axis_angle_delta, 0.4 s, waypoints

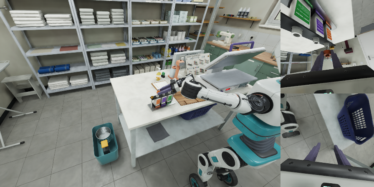R 258 -360 728, 36 7 -93, 86 -40 30, 60. L 480 549 1020, 28 78 -57, -95 32 -2, 30. Base. Camera -244 915 1610, 76 -21 -61, -25 -97 3

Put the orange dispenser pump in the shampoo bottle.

right position: 0.0 0.0 0.0
left position: 0.1 0.0 -2.2; rotation: 0.96 -0.28 0.02 4.3; gripper: 2.0
base: 0.0 0.0 0.0
